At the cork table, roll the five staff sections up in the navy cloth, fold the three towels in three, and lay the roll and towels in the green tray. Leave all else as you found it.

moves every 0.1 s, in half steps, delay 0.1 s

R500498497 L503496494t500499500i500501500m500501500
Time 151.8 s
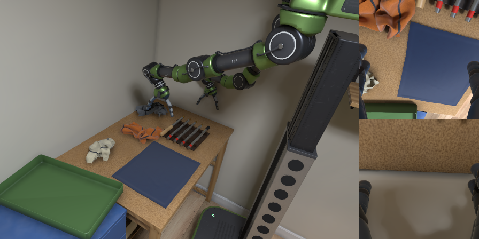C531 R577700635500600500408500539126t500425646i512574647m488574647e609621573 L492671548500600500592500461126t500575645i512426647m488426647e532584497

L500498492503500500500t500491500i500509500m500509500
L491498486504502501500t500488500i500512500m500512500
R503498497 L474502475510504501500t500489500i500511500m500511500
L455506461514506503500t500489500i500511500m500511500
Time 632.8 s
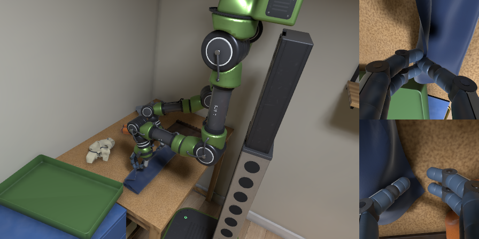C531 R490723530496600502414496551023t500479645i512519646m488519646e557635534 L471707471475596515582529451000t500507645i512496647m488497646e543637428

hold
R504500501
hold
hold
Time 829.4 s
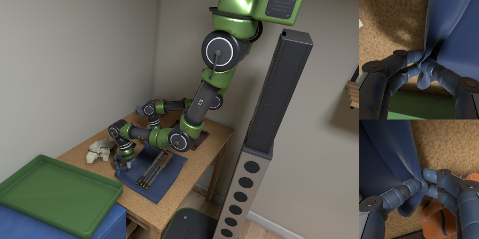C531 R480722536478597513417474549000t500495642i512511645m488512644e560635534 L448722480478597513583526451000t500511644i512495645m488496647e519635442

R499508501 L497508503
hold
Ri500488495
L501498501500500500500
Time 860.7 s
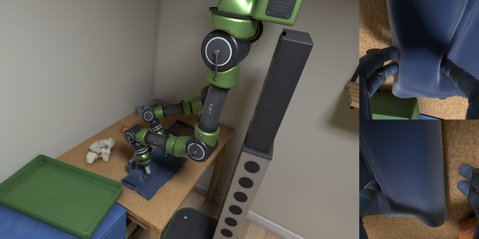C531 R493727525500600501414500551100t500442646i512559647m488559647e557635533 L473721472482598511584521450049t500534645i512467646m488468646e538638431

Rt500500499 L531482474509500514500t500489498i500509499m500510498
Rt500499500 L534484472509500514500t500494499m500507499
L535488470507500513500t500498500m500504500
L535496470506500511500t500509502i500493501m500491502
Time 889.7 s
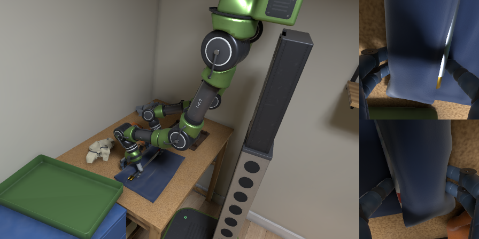C531 R489727528493600505414491551065t500459646i512540647m488540647e557635533 L463727480492600505586510449066t500543645i512460646m488459646e519635443

R511490494509500514500t500493499m500507499 L508492494506500511500t500503500i500496500m500496500
R513490493509500517500t500496499i500503500m500504500 L514492491507500513500t500505500i500494500m500494500
R514490491510500518500t500499500m500501500 L514492491510500516500t500505500i500494500m500494500
R513492493510500518500i500499500 L513492493510500516500
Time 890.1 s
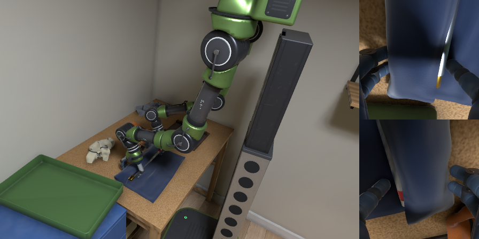C531 R490725527486599509415484550078t500452645i512548647m488547646e563636532 L463726479487599508585515450072t500545645i512456646m488456647e523636440

R511492494511500517500 L513494493509500514500m500499500
R511492494510500516500 L513494493507500513500
R513494496509500514500 L514494494507500513500
R513494493507500513500 L516494493506500511500
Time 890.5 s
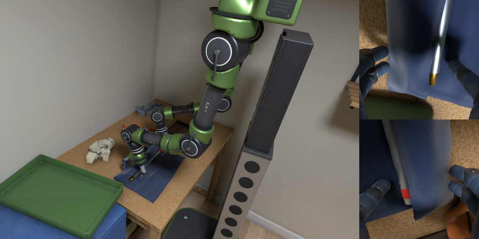C531 R491724526475596516418471549078t500452646i512547647m488547647e573637532 L465725478478597513583526451078t500548645i512453646m488453647e532637434

R514494491507500513500 L517494491504500510500
R517494491506500511500 L516496490504500507500
R517496491504500510500 L517498491503500506500
R517498491 L517498491
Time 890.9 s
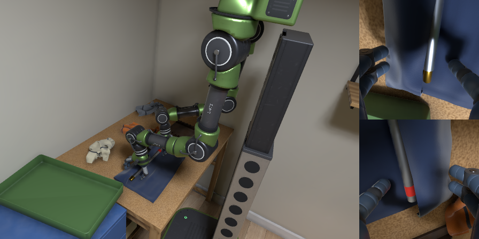C531 R493723525469593519420464547078t500452646i512547647m488547647e578638532 L467724477473595516582531452078t500548645i512453646m488453647e536638432

R516498490503500506500 L517498491503500503500
R517498491 L516498490
R513498493 L513500493501500501500
hold
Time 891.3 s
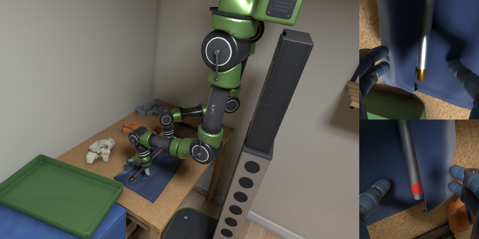C531 R496723523466592521421460547078t500452646i512547647m488547647e582638533 L470724475471594517581534452078t500548645i512453646m488453647e540638429

hold
hold
R506498497497500497500 L506496497497500497500
R510494496496500493500 L510494493494500492500
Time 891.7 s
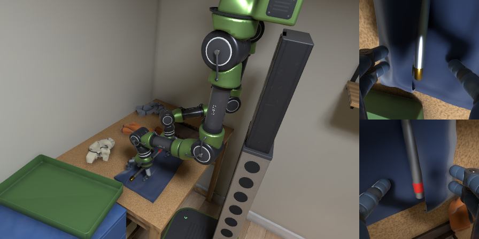C531 R496722523466592521421460547078t500452646i512547647m488547647e583638533 L471724475471594517581534452079t500548645i512452646m488453647e541638429

R513492493493500490500 L514494491493500487500i500501500
R514492491494500489500 L513494493493500487500
L510496496
hold
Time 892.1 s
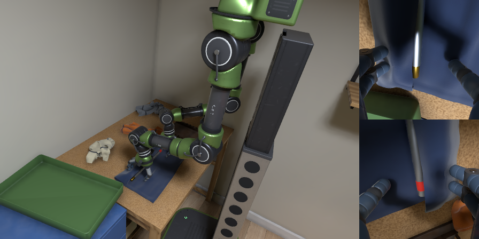C531 R498722522470594518419465548078t500452646i512547647m488547647e582638533 L472723474476596514583528451079t500548645i512452646m488453647e539638430

hold
hold
hold
R503504500 L501502499
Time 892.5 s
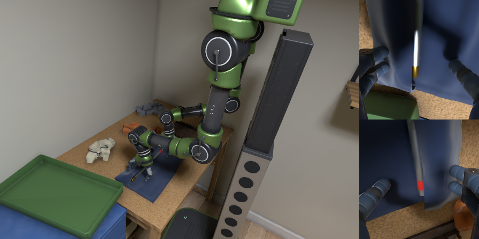C531 R499721522472594517419467548078t500452646i512547647m488547647e582638533 L473723474478597513583526451078t500548645i512453646m488453647e539638430

R503506500 L501506499499500499500
R503506500
hold
L503500500
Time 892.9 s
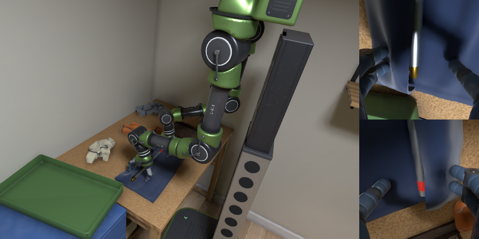C531 R499722522472594517419467548078t500452646i512547647m488548646e582638533 L473724473479597513583525451078t500548645i512453646m488453647e538638430

hold
hold
R500500500497500497500 L503500500499500496500
R500502500496500493500 L501500499496500493500
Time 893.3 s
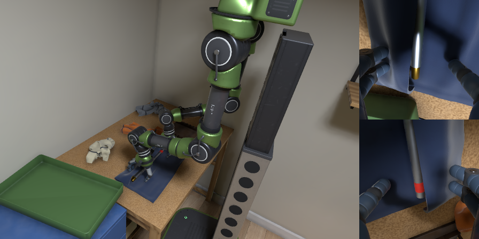C531 R499722522472594517419467548078t500452646i512547647m488547647e582638533 L473724473479597513583525451078t500548645i512453646m488453647e538638430

L500500500
hold
hold
hold
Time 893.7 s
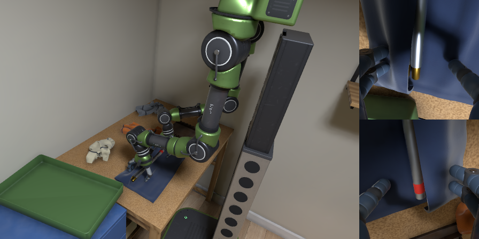C531 R499723522475596515418471549078t500452646i512547647m488547647e580638533 L473724474482598511584521450078t500548645i512453646m488453647e537638432

hold
hold
R503502500497500497500 L501502499499500496500
R501502499496500493500 L500504500496500493500
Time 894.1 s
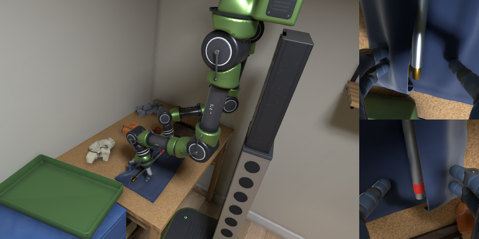C531 R499723522475596516418470549078t500452646i512547647m488547647e580638533 L473724473482598511584521450078t500548645i512453646m488453647e537638432

R500502500
R500500500
hold
hold
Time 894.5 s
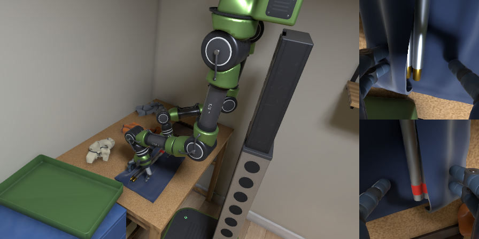C531 R499723522478597514417474549078t500452646i512547647m488547647e578638532 L473725473485598509585518450078t500548645i512453646m488453647e535638433

hold
hold
R500500500497500497500 L503500500499500496500
R500502500496500493500 L500502500496500493500
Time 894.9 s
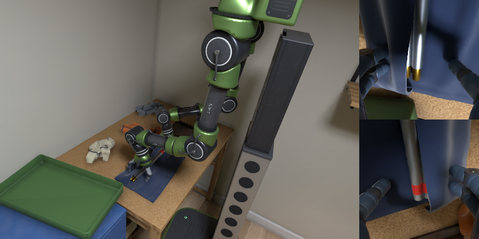C531 R499723522478597514417474549078t500452646i512547647m488547647e578638532 L473724473485598509585518450078t500548645i512453646m488453647e535638433

L500502500496500493500
hold
hold
Lm500502500
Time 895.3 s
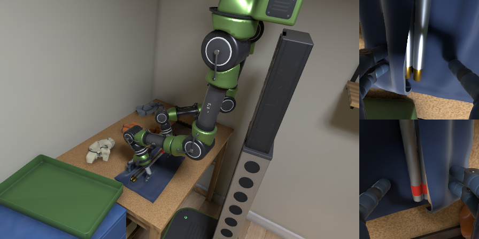C531 R499724522481597512416478550078t500452646i512547647m488547647e576637532 L473725473488599507585514449079t500548645i512453646m488452646e533637434

hold
hold
Lm500503501
hold
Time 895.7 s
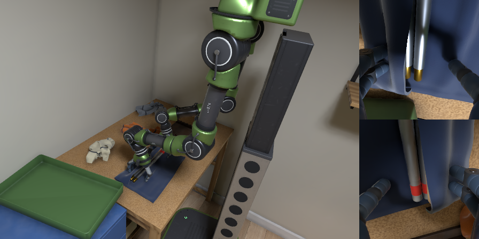C531 R499724522481597512416478550078t500452646i512547647m488547647e576637532 L473725473488599507585514449079t500548645i512453646m488452646e533637434

Rt500507500i500492500m500492500 Lt500491500i500509500m500510500
R501496499t500511500i500488500m500488500 L503500500500500500500t500488500i500512500m500512500
R500492500t500511500i500488500m500488500 L503496500501500501500t500488500i500512500m500512500
R500486500t500512500i500488500m500488500 L503490500503500503500t500488500i500512500m500512500
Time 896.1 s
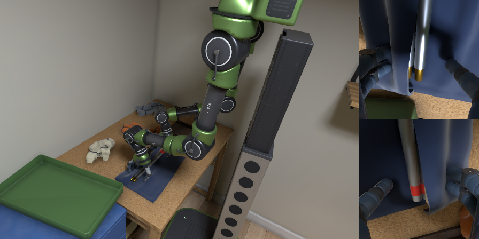C531 R499723522481597512416478550066t500458646i512541647m488541647e576637532 L473724474487599507585515449066t500541645i512459646m488457646e533637434

R497482503500500503500t500512500i500488500m500488500 L499486501503500506500t500489500i500512500m500512500
R496480504501500504500t500504499i500497500m500497500 L496482501506500508500t500495500i500505500m500510500
R494482506t500503500i500497500m500498500 L494484503506500508500t500496500i500505500m500504500
R492486506500500500500t500503500i500498500m500499500 L493486504t500499500i500501500m500499500
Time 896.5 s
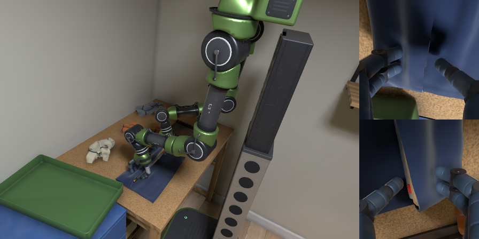C531 R498721522480597512416477550041t500471646i512528647m488529647e577638532 L472722474485598509585518450041t500529646i512471646m488471646e535638433

R487492507499500496500t500507499i500495499m500495499 L489490509t500495499i500504500m500501500
R484496510497500494500t500502500i500499500m500499500 L484494510497500497500t500499500i500502500m500502500
R480498511496500493500t500504499i500496499m500496499 L483498511496500493500t500497500
R479498513494500492500t500499500i500499500m500499500 L480498511494500492500t500501500
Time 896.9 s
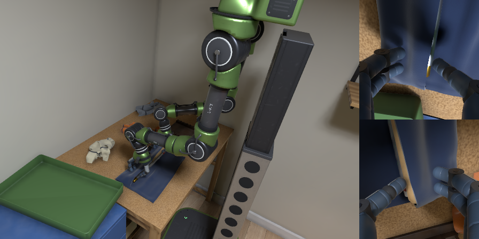C531 R496719524482598511416478550035t500475645i512526646m488527646e573637532 L470721475483598510584520450035t500526645i512475646m488473646e533637434

R480500511494500489500t500498500 L483498511494500492500
R484500510494500489500 L486498509494500492500t500501500
R489502509496500490500i500501500 L489502509494500492500
R492506506494500492500 L492508506496500490500
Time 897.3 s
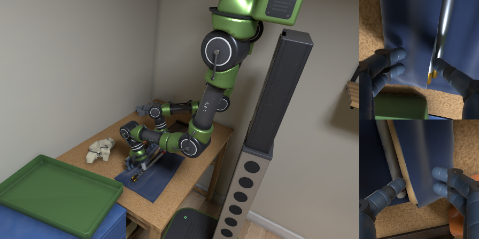C531 R493719525487599508415485550035t500473645i512525646m488526646e568637532 L467721477488599507585514449035t500527645i512475646m488474646e528637437

R492510506496500493500 L492510506496500490500
R493512504496500493500t500501500 L493510504494500492500
R496510504496500493500 L496510501496500493500
R499508501 L499508501496500496500
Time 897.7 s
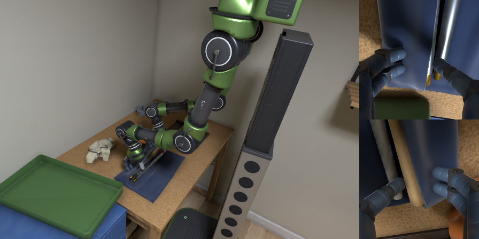C531 R491721526492600505414491551035t500473645i512526646m488526646e561636533 L466723478494600504586507449036t500527645i512475646m488474646e522636441

hold
R501502499 L501500501499500499500
hold
hold
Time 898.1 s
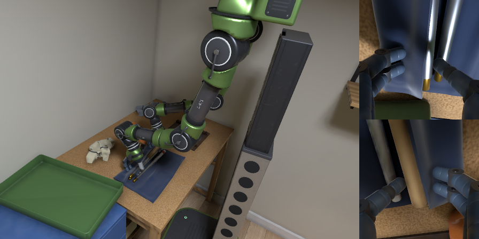C531 R491722527494600504414493551035t500474645i512526646m488526646e560635533 L465723478496600502586505449036t500527645i512475646m488474646e521635442

L501500499
hold
hold
hold
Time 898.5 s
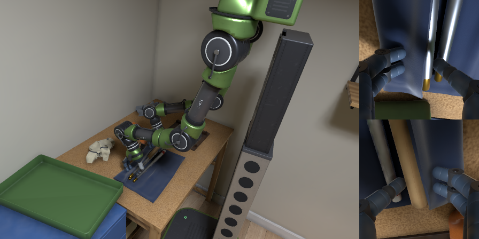C531 R491722527494600504414493551035t500474645i512526646m488526646e560635533 L465723478496600502586505449036t500527645i512475646m488474646e520635442

R506494497 L507498496501500501500
R510492496 L511496494
R513490493501500501500 L516494493503500503500
R516490490503500503500 L517492491503500506500
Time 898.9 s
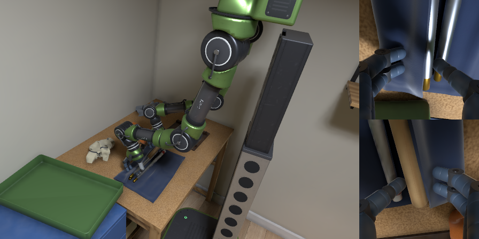C531 R491722526494600504414493551035t500474645i512526646m488526646e562636533 L466723477495600503586506449035t500527645i512475646m488474646e522636441

R517490491504500507500 L518492490503500506500
R518490490504500507500 L516492490504500507500
R517490491504500507500 L517494491504500507500
R518492490504500507500 L516494493506500508500
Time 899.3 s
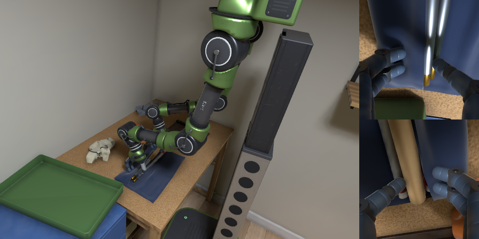C531 R494720525491599506414489550035t500474645i512526646m488526646e567637532 L469722476492600505586510449035t500527645i512475646m488474646e528637437

R518496490504500507500 L517496491504500507500
R518498490504500510500 L516498490504500507500
R518500490504500510500 L518500490504500507500
R518502490504500507500 L518500490504500510500
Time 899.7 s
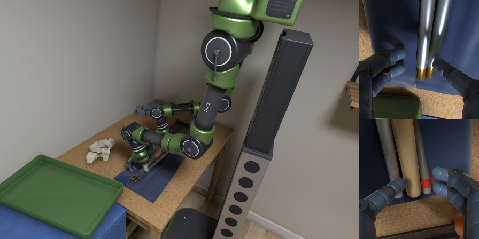C531 R496719523487599508415484550035t500474645i512526646m488526646e571637532 L471722475488599507585514450035t500527645i512475646m488474646e531637435

R518504490503500506500 L518502490504500510500
R518508490 L517504491504500507500
R517508491 L516506490
R516510490501500501500 L516508490501500501500
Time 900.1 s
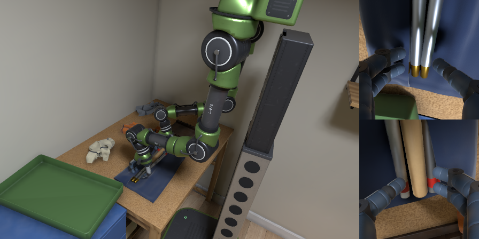C531 R499720522483598510416480550035t500474645i512526646m488526646e576637532 L473722473483598510584520450035t500527645i512475646m488474646e537638431

R517510491 L516508490
R517512491 L516506493
R516512493 L516506493
R513510493 L516506493
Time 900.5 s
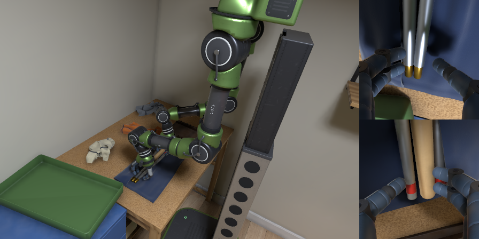C531 R502722520483598511416479550035t500474645i512526646m488526646e579638532 L476724472483598510584520450035t500527645i512475646m488474646e540638430

R508508494 L511504494
R506504497
hold
hold
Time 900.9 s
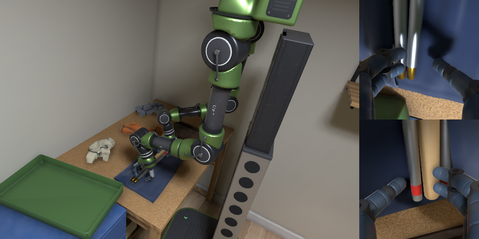C531 R503723519482598511416479550035t500474645i512526646m488526646e579638532 L478724471483598510584520450035t500527645i512475646m488474646e541638429

R504500499501500501500
R504500499501500504500
R506502497504500507500i500499501m500499501
R506502497506500511500
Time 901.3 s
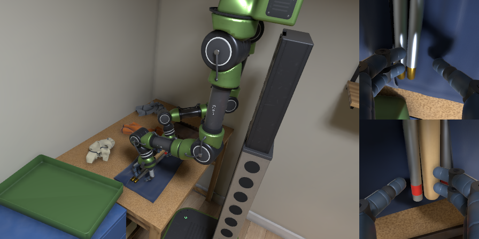C531 R503723519481597512416478550035t500474645i512526646m488526646e580638533 L478724471483598510584520450035t500527645i512475646m488474646e541638429

R506504497509500517500 L501496499
R506504497510500518500i500498500m500498500 L500496500
R506504497511500520500 L500494500499500499500
R506502497511500520500 L499492501
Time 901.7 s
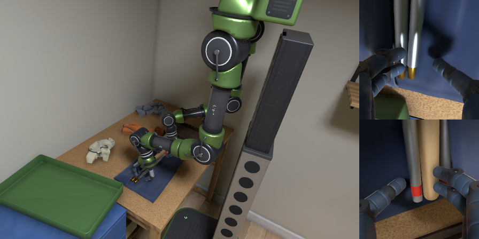C531 R504724519472595517419467548035t500474645i512526647m488526647e586637534 L478724471483598510584520450035t500527645i512475646m488474646e540638429

R504502499513500521500 L499490501
R503500500511500520500i500499499 L497488503
R494500506509500517500m500499499 L492486506499500499500
R483500511507500513500i500501499m500500499 L486482509497500497500
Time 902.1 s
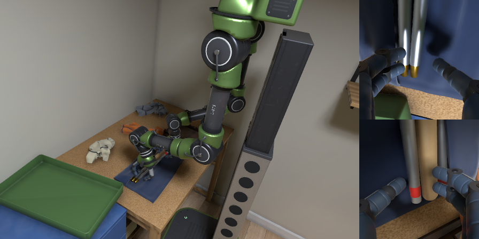C531 R504724519463590523423456546034t500474645i512525647m488525647e589637535 L477723471483598510584519450035t500527645i512475646m488474646e540638429

R476500513i500501500m500501500 L483482511
R479498513 L484484510
R486496509500500500500 L490490507500500497500
R494494503497500497500 L494494503
